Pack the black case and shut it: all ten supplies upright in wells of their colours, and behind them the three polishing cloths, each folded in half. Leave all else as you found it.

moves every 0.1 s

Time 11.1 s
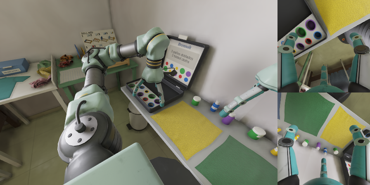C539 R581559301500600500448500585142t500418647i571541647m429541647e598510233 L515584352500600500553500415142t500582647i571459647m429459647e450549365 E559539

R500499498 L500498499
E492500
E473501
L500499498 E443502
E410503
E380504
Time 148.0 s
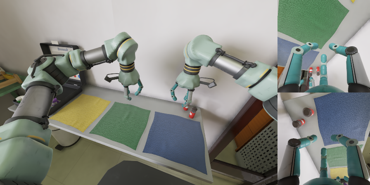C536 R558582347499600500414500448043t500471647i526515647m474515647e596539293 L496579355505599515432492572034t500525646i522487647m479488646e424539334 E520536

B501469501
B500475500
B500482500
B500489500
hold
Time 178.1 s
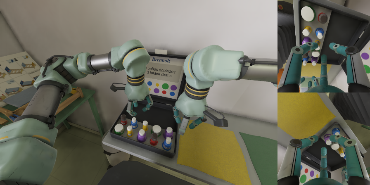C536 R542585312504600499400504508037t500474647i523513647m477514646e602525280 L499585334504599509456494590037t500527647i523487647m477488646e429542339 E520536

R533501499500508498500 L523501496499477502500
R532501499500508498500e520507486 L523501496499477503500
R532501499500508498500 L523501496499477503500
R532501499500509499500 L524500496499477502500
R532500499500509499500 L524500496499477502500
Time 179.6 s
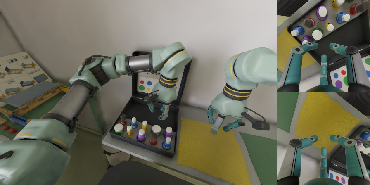C536 R573586312508600497407509535037t500474647i523513647m477514646e619527265 L520586331492600503407491535037t500527647i523487647m477488646e458543340 E520536

hold
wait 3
R498498500 L498499499
R497498500
hold
R498499499
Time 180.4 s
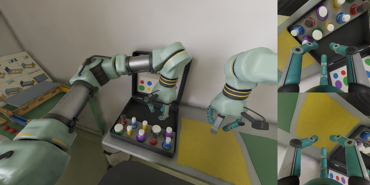C536 R573586312508600497407509535037t500474647i523513647m477514646e618527265 L520586331492600503407491535037t500527647i523487647m477488646e458543340 E520536

hold
hold
B500498500
B500492500
B500482500
B500471499
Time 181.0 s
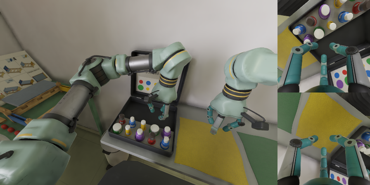C537 R578587308509600497407510534037t500474647i523513647m477514646e624528261 L525588327492600503406492534037t500527647i523487647m477488646e463545336 E520536

B501462499
B501454499
L501499499 B501446499
B500440499
B500435499
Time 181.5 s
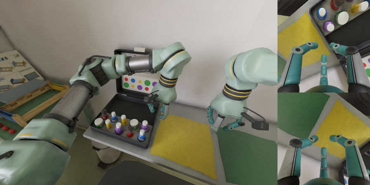C536 R574584310509600497406509534037t500474647i523513647m477514646e618525265 L522584329492600503406491534037t500527647i523487647m477488646e456541338 E520536

B500432499
B501429498
B501428498
B501429498
B501432499
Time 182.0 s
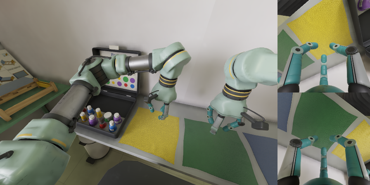C536 R577585310508600497407509535037t500474647i523513647m477514646e619526265 L524585330492600503407491535037t500527647i523487647m477488646e458542340 E520536

B501435499
B500440499
B500447499
B500455499
B500463499
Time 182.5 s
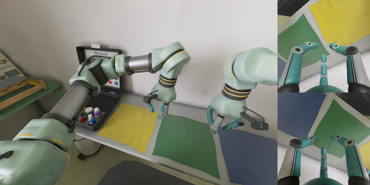C536 R578587314508600497406509534037t500474647i523513647m477514646e622527269 L526587334492600503407491534037t500527647i523487647m477488646e461544343 E520536

B500472499
B501481500
hold
hold
hold
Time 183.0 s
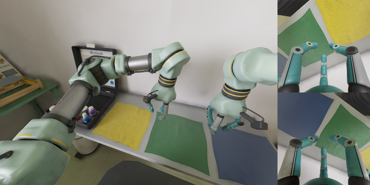C537 R574587313508600497407509534037t500474647i523513647m477514646e620527267 L521587333492600503407491535037t500527647i523487647m477488646e458544342 E520536

hold
hold
hold
hold
hold
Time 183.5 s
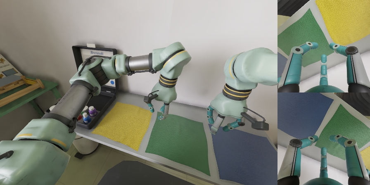C537 R575587313508600497407509534037t500474647i523513647m477514646e621528266 L522587332492600503407491535037t500527647i523487647m477488646e460544341 E520536

hold
R499501499t500497500i503501500m497501501 L498501499t500503500i502498500m497498501
R499504499t500490500i508505500m492504501 L499504499t500509500i508495500m491494501
R499509500t500491500m492504500 L499509499m492495500
R499515500 L499515500
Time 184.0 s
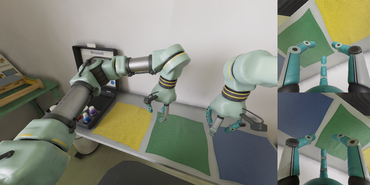C537 R575588313508600497407509535053t500465647i530517647m470517647e621528267 L522589332492600503407491535053t500535647i530483647m470483647e460545341 E520536

R499522500 L498522500
R498527500m499501500 L498527501
R498531501 L498531501
R498533501 L498532501
R499534501500499500500 L497533500500499500500
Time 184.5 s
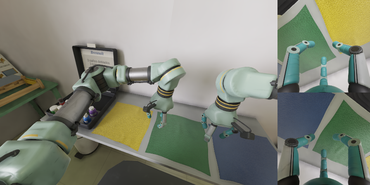C537 R575600313509600497407509534056t500464647i531518647m469518647e622536269 L522600333492600503407491535055t500535647i531482647m469482647e459553342 E520536

R499532501 L497533500
R499529501 L498529500
R499524500 L498525500
R499518500 L499517500
R499512500 L499511500
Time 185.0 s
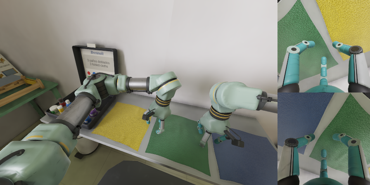C537 R575610314508600497406509534056t500464647i531518647m469518647e623544270 L521610333492600503406491534055t500535647i531482647m469482647e458561342 E520536

L499506499
R499502499
hold
R499499499
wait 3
R499500499 L499500499
R499501499 L499501499
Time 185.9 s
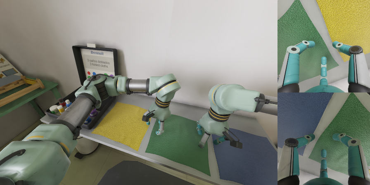C537 R574612314508600497406509534056t500464647i531518647m469518647e623545271 L521612333492600503406491534055t500535647i531482647m469482647e458562342 E520536

R499503499 L499503499
R499504499 L500504499
R500505499 L500505499
R500506499 L500506499
R500506499 L500506499
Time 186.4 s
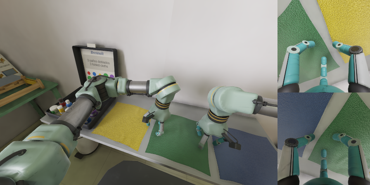C537 R575614314508600497406509534056t500464647i531518647m469518647e623547271 L522614333492600503406491534055t500535647i531482647m469482647e458564342 E520536

R499506499 L499506499
R499504500 L499505499
R499503500 L499503499501500499500
hold
hold
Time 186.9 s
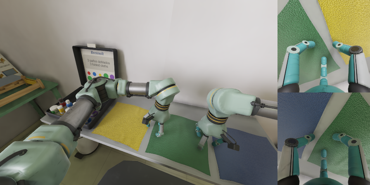C537 R575616314508600497406509534056t500464647i531518647m469518647e623548271 L522616333492600503406492534055t500535647i531482647m469482647e457565342 E520536

R500501499 L500501500500500500500
Li501499500
R500501499
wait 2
R499501500t500505500i495498500m504498500 L500501499t500494499i496502500m504502500
R499502500
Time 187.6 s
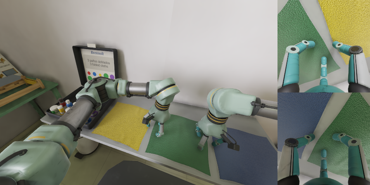C537 R575616314508600497406509534055t500465647i531518647m469518647e623548271 L522616334492600503406492534054t500534647i531483646m470483646e458565342 E520536

R498502500t500505500m504498500 L500502499t500495500
Rt500505500i498500500m505498500 L501502499t500496500i495501500m504502500
R498502500t500505500i499501500m505498500 Lt500496500i495501500m504502500
Rt500505500m505498500 L501502499t500496500i495501500m505502500
R498502500t500505500m505498500 L501502499t500496500
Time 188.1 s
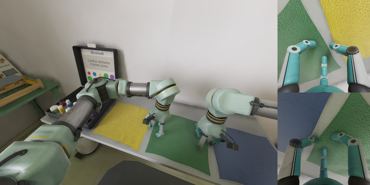C537 R574616315508600497406509534046t500474647i531515647m473515647e623548272 L522616333493600503406492534045t500526646i530485647m471486647e458565342 E520536

Rt500505500m505498500 Lt500496500i494501500m506501500
R498503499t500505500m506498500 L501502499t500496500m506501500
R497503499t500505500m506498499 Lt500496500i499498500
Rt500505500m507498499 L501503498t500496501m502498500
R497503499t500505500m507498499 Lt500496501
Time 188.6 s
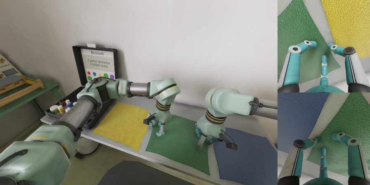C537 R574616315508600498406509534038t500482647i531514646m475513647e622548272 L523616334493600504406492534038t500520647i529486647m473487647e459565342 E520536

Rt500505500 L501503497t500495500
R497502499t500505500m506498500 Lt500494500
R497502499t500505500 L502502498t500494500
Rt500505500m506499500 L502502498t500495500
R497503499t500505500m507499500 Lt500494499
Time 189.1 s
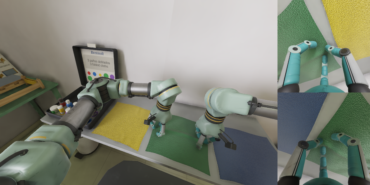C537 R573616315508600498406509534029t500489647i530514646m478510647e622548273 L524616333493600504406492533032t500512647i528487646m473489646e459565342 E520536

Rt500505500 L502502497t500494499
R497503498t500505499m508499499 Lt500495500
Rt500505500m508499499 L502502497t500496500
Rt500505500m508499499 Lt500496500
Rt500504500m507499499 Lt500495500
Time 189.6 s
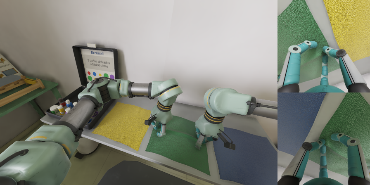C537 R572616315508600498406509534020t500497647i529514646m483507647e622548273 L524616333492600504406492534026t500504646i528487646m473490646e460565342 E520536

Rt500503500m507499500 Lt500499500i499498501m503497500
Lt500490493i484506495m517505494
Rm507498500 Lt500480485i471513486m530513485
R499503498m508498499 Lt500475481i465517478m535517477
Ri500501500m504500498 Lt500483487i476513484m524513483
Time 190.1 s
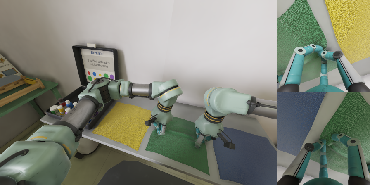C537 R572616316508600498406508534017t500499647i529516646m486506648e621548273 L524617332492600503406492534004t500485634i509496638m495499637e460566342 E520536

Rt500512493i485492495m517492490 Lt500492496i482509489m516507490
Rt500522484i472485486m530485478 Lt500500503i485504493
Rt500528477i464480478m537481468 Lt500521517i509490509m491488510
Rt500521482i476486484m533482471 Lt500512510i496497502m504494503
Rt500518484i484492490m532482472 Lt500521514i506492508m494488509
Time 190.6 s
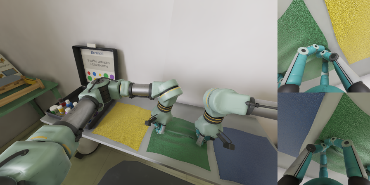C537 R572617315508600497406509534003t500518634i507501636m498497640e621548273 L524617332492600503406492534006t500485637i509499642m492501641e460566342 E520536

Rt500506495i488496494m524490480 Li502495505m498493506
Rt500496505m511501496 Li501496504m499493505
Rt500494507i492494495 L499499499i497498502m503496503
Rt500493508i492493493m514500492 Li496498501m505497501
Ri492493492m515500489 Li495498501m506497501
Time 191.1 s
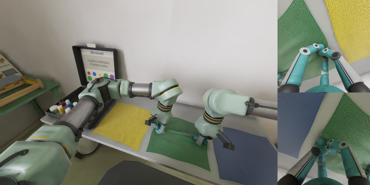C537 R572617315508600497406509534014t500527626i501503637m507487633e621548273 L524616333492600504406492534004t500492642i511499647m490501647e460565342 E520536

Ri492493492m516500489 Li493498500m507498500
Li492499500m508498500
Rt500494506 Li491499499m509499499
Li490499499m505496499
Rt500488510i494494494m510499492 Lt500517503i499496498m498494498
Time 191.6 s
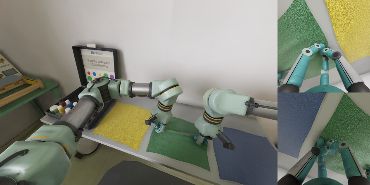C537 R572617315508600497406509534014t500527627i501503636m507487633e621548273 L524616333493600504406492534001t500494643i510501649m492502648e460565342 E520536

Rt500474515i507502503m493508504 Lt500531503i508490497m489488497
Rt500453519i522511509m471521512 Lt500540502i517484496m481483497
Rt500445518i526515510m468529513 Lt500544501i523479496m478477496
Rt500459513i524517507m476525508 Lt500536503i508490500m493491500
Rt500478503i517512504m485518503 Lt500542503i486506499m512506499
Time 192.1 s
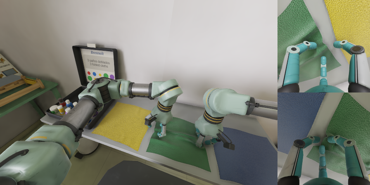C537 R572616315508600497406509534030t500475646i521512644m481506644e621548273 L524616332492600503406492534056t500543645i528484644m472482644e460566342 E520536

Ri515510503m487514502 Lt500525504i476514497m523515497
Rt500496499i514508503m487513502 Lt500509499i505498502m496499502
Rt500498500i514508503m488511503 Lt500491498
Rt500499500m489509503 Lt500485498i516491503
Ri512507503m493505502 Lt500484499
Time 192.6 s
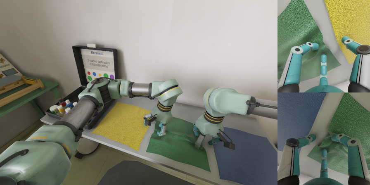C537 R572616316508600497406509534051t500467647i528516646m471518646e621548273 L524616333492600503406492534058t500559647i523487645m477487645e460566342 E520536

Ri511507503 Lt500486500
Rm494504502 Lt500488500
Rm494503502 Lt500488500
Rm495503502 Lt500488500
Rm495502502 Lt500498500i497502500m503502500
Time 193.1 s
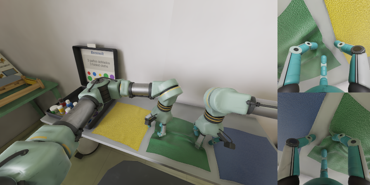C537 R572616316508600497406509534052t500467647i529517646m470519646e621548273 L524616333492600503406492534047t500538647i524486645m475486645e460566342 E520536

Lt500495499i490506498m510506498
Rm495501502 Lt500499500i501499501m499500501
Ri509506503 Lt500496500i508495501m493496501
R498502498 Li511492502m490494502
Rm495500501 Li511493502m489493502
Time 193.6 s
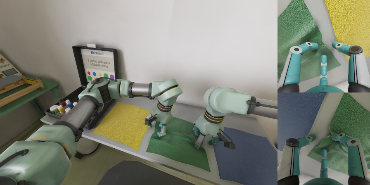C537 R572616316508600498406508534052t500467647i530517647m471518647e621548273 L524616333492600503406492534043t500534646i524486645m476486645e460566342 E520536

R499501498 L499499499i510493502m491494502
Ri509506502m496500501 Li509494502m491495502
R499499498 L499498499i509494502m492495502
R499498498i508506502 L499497499
R499497498m497499500 L499497500i506497502
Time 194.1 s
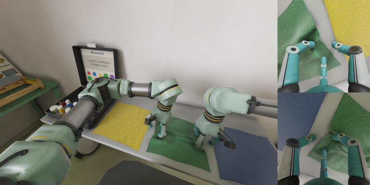C537 R572615315508600497406509534054t500467647i531518648m468518648e621547273 L524616333492600503406492534054t500533646i531481647m469482647e460565342 E520536

R499496498i506504501m500499499 L499496500i504498501m496498501
R499495498i504503500m503499499 L499496499i502499501m498499501
R500494498i502501500m504499499 L498495499i500500501m501501500
R501493498i499499499 L497494499i496503499m505503499
R502493498i494496499 L497493500i495504499
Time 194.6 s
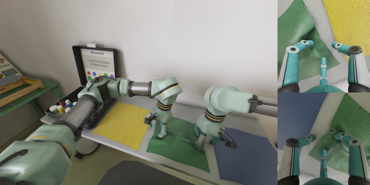C537 R572614315508600497406509534056t500467647i535521648m471516647e621546273 L524614333492600503406492534057t500533646i533480648m467481647e460564342 E520536

R502493498m501500500 L497493500i495503499
R502493498i495497499 L497493500
R501493498i497498499 L496494500m501501500
R501493498 L496494500
R501493499 L497494500
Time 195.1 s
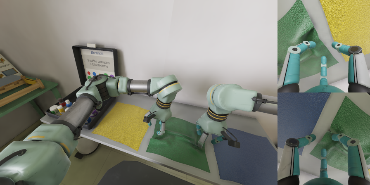C537 R573612314508600497406509534051t500467647i529517647m471516647e622545272 L523612333492600503406492534051t500533646i529483647m471483647e459563342 E520536

R501494499 L498494499
R501495499 L498495499500500501500
R501496498 L498496499
R501496498 L498496500
hold
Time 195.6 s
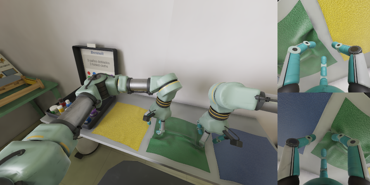C537 R574610314508600497406509534050t500467647i529517647m471516647e622543271 L522611333491600503406491534050t500533646i529483647m471483647e458561342 E520536

R500497499 L498497499
R500497499
L498498499
hold
hold
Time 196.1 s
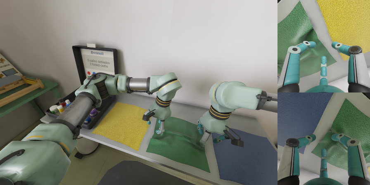C537 R574610314508600497406509534050t500467647i529517647m471516647e622543271 L522610333491600503406491534050t500533646i529483647m471483647e458561342 E520536

hold
R499498498t500508500i493496500m507496500 L499499498t500492500i492505500m508504500
R498498497t500512500i490494500m511494500 L499498496t500489500i489507500m511506500
R496498494t500512500i490494500m511494500 L498498493t500488500i489507499m511506499
R494499490t500511500i489494500m511494500 L498498489t500488500i492504499m510506499
R492499486t500503499i496497498m504498498 L497498485t500495500i495503500m505503500
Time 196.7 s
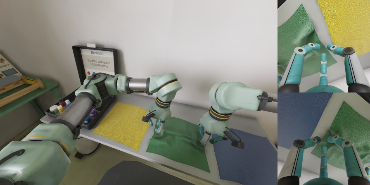C537 R573609312508600497406509534021t500482647i516510647m484509647e622543270 L521610331491600503406491534021t500518647i517490646m484491646e458561342 E520536

R491498484t500502500i498498500m503498500 L496498482t500496500i496502500m504502500
R490498482t500502499i497498499m503498499 L496498479t500498499i497502499m502502499
R489498481t500507498i492496497m508496497 L495498478t500494497i493504496m507504496
R488498480t500500501i499500500m501500500 L495498477499500499500t500499499i497501499m502501499
R488498480t500503499i496498498m504498498 L495498477t500496499i494503498m506503498
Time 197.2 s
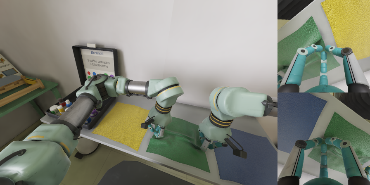C537 R569609306508600497406509534012t500485646i512507645m489507645e623541270 L520610323492600503406491534009t500513645i511494645m489494644e459562342 E520536

R488498480t500499501i502501502m497501502 L495498478t500494498i491505496m508505496
R488498480t500503499i498499499m502498499 L495498478500500500500t500492497i490506495m510506495
R489498480t500506498i493496497m507496497 L496498478t500504502i506497503m495497503
R489499480t500499501i501501501m498501501 L496498477t500506503
R489501481 L496501478
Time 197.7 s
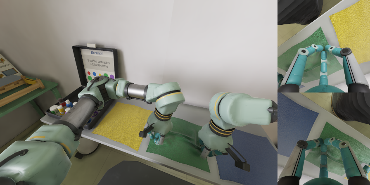C537 R565609298509600497406509534007t500488645i509506645m491505645e622539270 L518609315492600503406492534010t500514646i511494646m489494646e461564342 E520536

R490505483 L496504480
R492510487 L496510485
R495514491 L497513490
R497516495 L498515495
R498514498e502518503 L499513497
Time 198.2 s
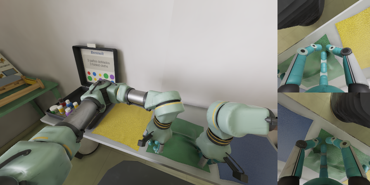C537 R563614294508600497406509534014t500485647i512508646m487507646e622541271 L517614310492600503406491534013t500515647i513493646m488493646e462568342 E520536

R499511499e502515502 L499510499
R499507499 L499506499
hold
L500501499
hold
Ri501500501
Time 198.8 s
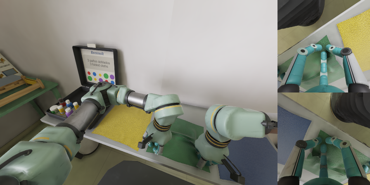C537 R563616294508600497406509534013t500485647i512507646m487507646e622544272 L518616310492600503406491534013t500515647i513493646m487493646e462570341 E520536

Lm499499501
hold
Rm500501501 Li500499501
R499500498i502501501 L499500499
R499500497 L498500498i500498501
R498501494 L497500496
R498501491 L496500493i501498501
R497501487 L495501490
R496501483i502501501m503502500 L493501487
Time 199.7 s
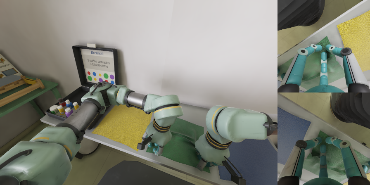C537 R562616293508600498406509534016t500485647i513508647m483507648e622544271 L517616309493600503406492534015t500515647i512492647m484493647e462570341 E520536

R495502480 L492501485m502499500
R495501480i500499500m507501499 L491501484i502499500m505498499
R495499482m508501498 L492499486m506498499
R496496485m509501498 L493496488i501501500m508499499
R497491490m508501498 L496491492i500501500m508499499
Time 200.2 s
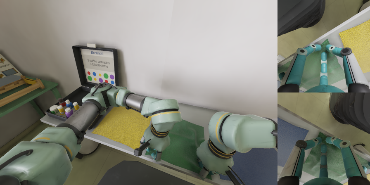C537 R561616287508600497406509534014t500485647i513507647m488508647e622542271 L514616304492600503406492534016t500515647i514491647m486491647e463571341 E520536

R499486495m504500498 L498486496
R500485501m499499500 L500484502m499501500
R502486506m496499501 L502485506
R503489511 L503489510m497501500
R504492513 L505492513
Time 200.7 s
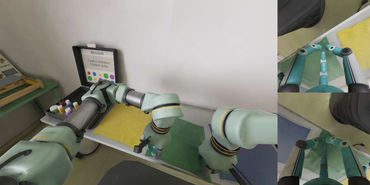C537 R561611287508600497406509534014t500485647i513507647m488508647e622538270 L515611305492600503406491534014t500515647i513492647m488492647e463567342 E520536

R505495514 L505495515
R505496515 L505496515
R505496515 L505497515
R505496515 L505496515
R505496515 L505496515
